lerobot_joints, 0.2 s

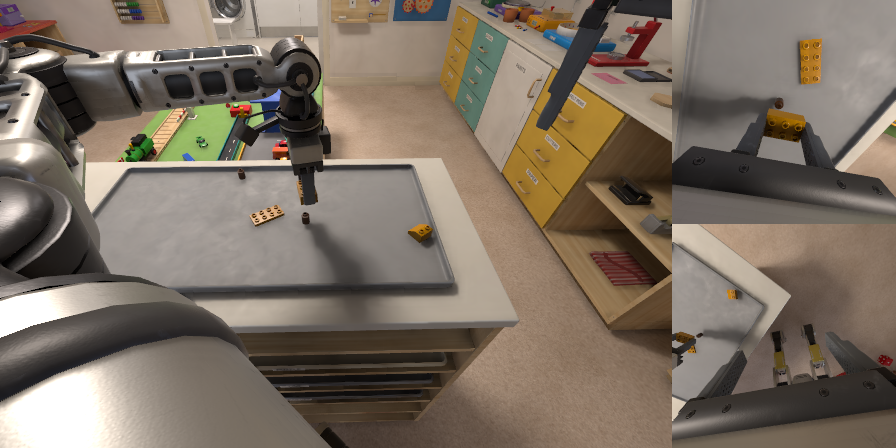R joints 125 10 -95 80 -56 97 -109, 403 8 317, 0 0 -100, 0 -100 0, 110. L joints 80 76 -82 109 -93 89 -4, 394 371 82, 1 0 -100, 59 81 1, 46. Torso joints 356. Base. Head 40 46. Camera 102 52 430, 53 45 -72, 64 -76 0
{"right_j1.pos": 124.9, "right_j2.pos": 10.1, "right_j3.pos": -94.7, "right_j4.pos": 80.0, "right_j5.pos": -56.3, "right_j6.pos": 97.4, "right_j7.pos": -109.3, "right_grip.pos": 100, "left_j1.pos": 80.4, "left_j2.pos": 76.5, "left_j3.pos": -82.5, "left_j4.pos": 108.8, "left_j5.pos": -93.0, "left_j6.pos": 88.6, "left_j7.pos": -3.9, "left_grip.pos": 42, "t1.pos": 355.5, "forward.pos": 0.0, "left.pos": 0.0, "turn_left.pos": 0.0, "pan.pos": 40.2, "tilt.pos": 45.8}

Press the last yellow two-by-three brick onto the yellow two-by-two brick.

{"right_j1.pos": 124.9, "right_j2.pos": 10.1, "right_j3.pos": -94.7, "right_j4.pos": 80.1, "right_j5.pos": -56.3, "right_j6.pos": 97.4, "right_j7.pos": -109.2, "right_grip.pos": 100, "left_j1.pos": 80.5, "left_j2.pos": 86.7, "left_j3.pos": -80.8, "left_j4.pos": 115.1, "left_j5.pos": -90.7, "left_j6.pos": 89.7, "left_j7.pos": -0.6, "left_grip.pos": 33, "t1.pos": 355.5, "forward.pos": 0.0, "left.pos": 0.0, "turn_left.pos": 0.0, "pan.pos": 40.0, "tilt.pos": 45.8}
